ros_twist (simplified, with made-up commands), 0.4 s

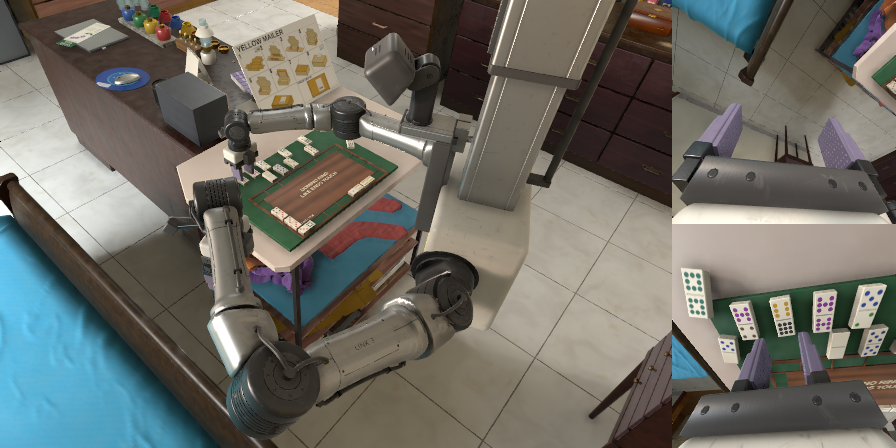R 696 -235 63, 0 1 -100, -34 -94 -1, 36. L 438 281 303, 0 0 -100, 0 -100 0, 94. Base. Camera 90 761 1010, 20 -67 -72, -95 -31 3

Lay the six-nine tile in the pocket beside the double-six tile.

right_twist: {linear: {x: 0.038, y: -0.021, z: -0.020}, angular: {x: 0.00, y: 0.00, z: 0.00}}
right_gripper: {position: 0.036}
left_twist: {linear: {x: 0.000, y: 0.000, z: 0.000}, angular: {x: 0.00, y: 0.00, z: 0.00}}
left_gripper: {position: 0.094}
cmd_vel: {linear: {x: 0.000, y: 0.000}, angular: {z: 0.000}}
